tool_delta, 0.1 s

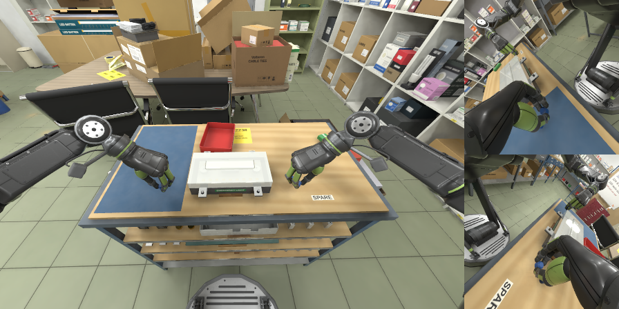R 212 434 295, -1 100 0, -99 -1 -17, 9, tips 15 35 124, 24 58 125, 6 59 125, -10 43 56, -22 42 51. L -221 434 282, 1 100 -1, -99 1 11, 9, tips 15 -34 124, 24 -58 125, 6 -58 126, -10 -43 56, -22 -42 51. Base. Head 0 46. Camera 498, 0 72 69, 100 0 0

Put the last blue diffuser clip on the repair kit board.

R500498528501500500491t501511497i499495498m500495498r500500501l500500500 L500501528499500500491t500490497i498503499m500506497r500500500l500500500 B500500500
